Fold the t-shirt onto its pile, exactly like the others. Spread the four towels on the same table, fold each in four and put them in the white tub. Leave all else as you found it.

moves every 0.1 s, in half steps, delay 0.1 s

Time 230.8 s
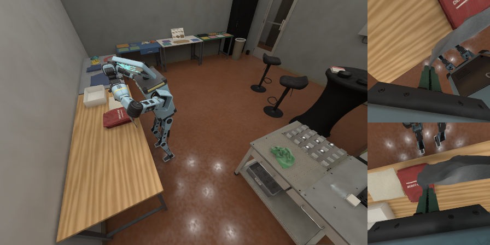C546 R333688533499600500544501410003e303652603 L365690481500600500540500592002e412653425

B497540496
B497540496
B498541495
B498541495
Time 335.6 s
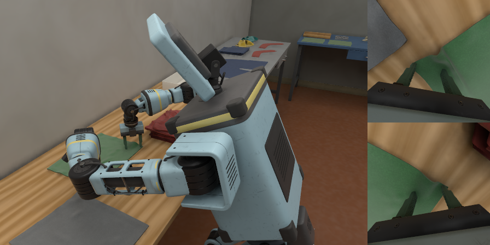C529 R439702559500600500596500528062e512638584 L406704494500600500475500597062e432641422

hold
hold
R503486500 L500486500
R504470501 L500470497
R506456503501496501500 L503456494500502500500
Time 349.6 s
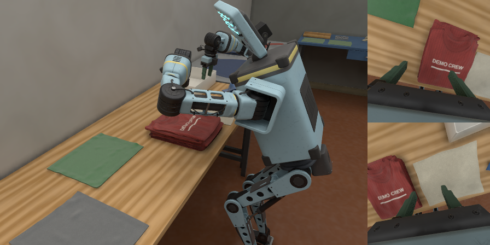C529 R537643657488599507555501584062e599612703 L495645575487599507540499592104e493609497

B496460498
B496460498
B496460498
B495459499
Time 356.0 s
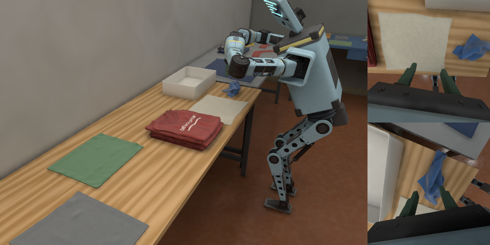C529 R590662757496600502599504510052e651618805 L574650687493600504561501579060e573614610

R474538478499534499500 L493512482499514496500
R476540479499534499500 L494514480499514496500
R479540482499536499500 L494514480497514497500
R482542485499536499500 L494516483496514496500
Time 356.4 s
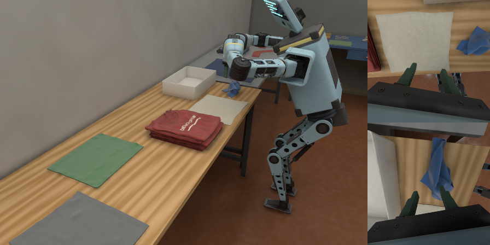C529 R585671752498600502599502483052e646622799 L573653683496600503569501572060e574616606

R484540487499532499500 L494514486496512496500
R487536490497528500500 L494512486497512497500
R491528492497522500500 L496510487499510499500
R494520494499516499500 L497508492499506499500
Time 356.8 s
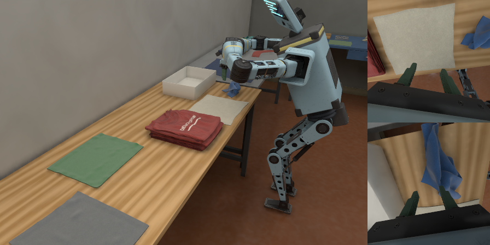C529 R581679749500600500591500459052e643627795 L572656679499600500576500565060e575618603

hold
hold
L500500500
hold
R500502500500500500495
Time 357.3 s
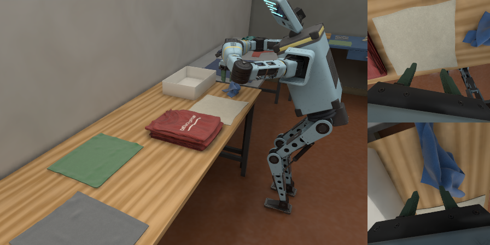C529 R580682748500600500588500452052e642629794 L571657678500600500578500562060e575618603

R500510500
R503522500
R503534500
R500540500501500501500
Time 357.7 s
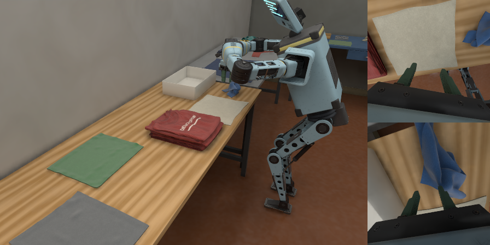C529 R580684748500600500588500452047e643630794 L571657678500600500578500563060e576618603

R500544500
R503546500
R501546501
R501544501
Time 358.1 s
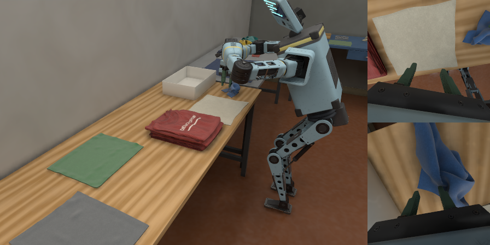C529 R581694748500600500588500452047e643635793 L571657678500600500578500563060e576618603

R501534499
R503524500
R503518500
hold
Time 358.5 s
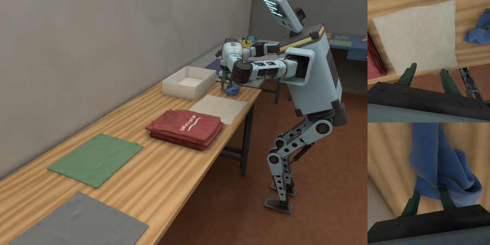C529 R581700748500600500588500452046e643638793 L571657678500600500578500563060e576618603

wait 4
R501512501
R501510501
R501508501
R503506500
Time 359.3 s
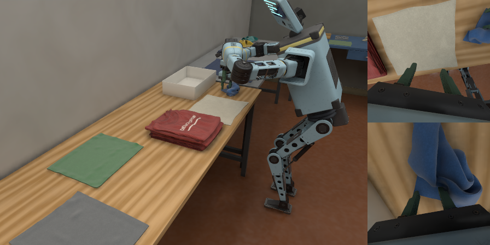C529 R581700748501600500588499452046e643638792 L571657678500600500578500563060e576618603

hold
hold
R501508501501500501488
R506506497
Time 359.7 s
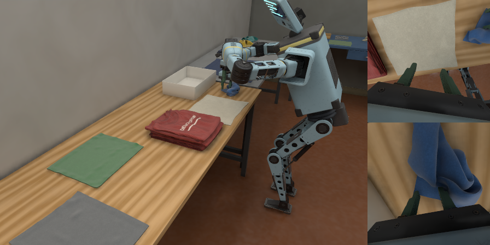C529 R581700748500600500588500452046e643638793 L571657678500600500578500563060e576618603

R510504496
R508502497
R504504499
hold
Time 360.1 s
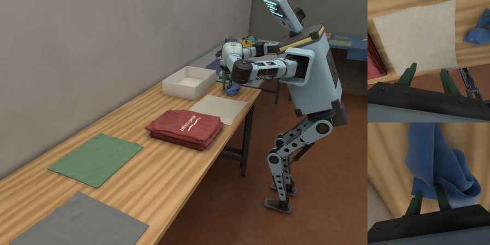C529 R582700748500600500588500452034e644638793 L571657678500600500578500563060e575618603

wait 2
R501502499500500500488
R506502497
R510504496
R508502497
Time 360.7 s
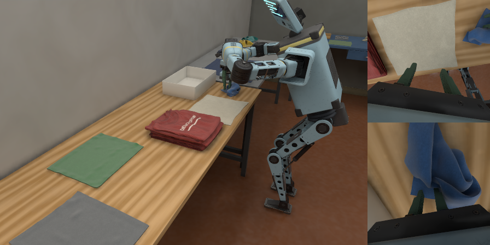C529 R582700747500600500588500452022e644638793 L571657678500600500578500563060e576618603

hold
hold
hold
hold
R494498503499500499540
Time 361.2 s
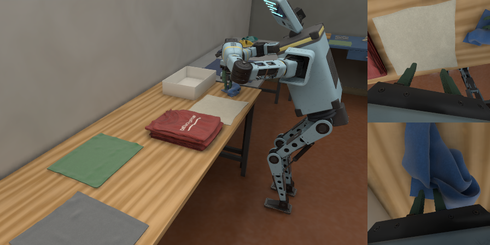C529 R583700747500600500588500452022e644638794 L571657678500600500578500563060e576618603

R489496506499500499540
R486494509497500497540
R486494509497500497529
R483494509499500496500
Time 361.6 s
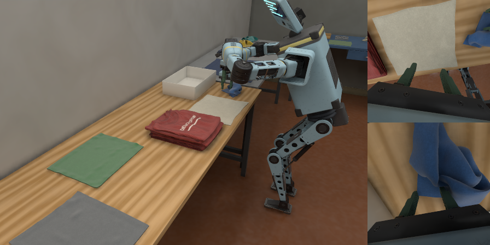C529 R581699748502600499588498452060e644638793 L571657678500600500578500563060e576618603

R486496506497500494500
R490500504496500493500
R496504504494500489500
R500508500493500487500
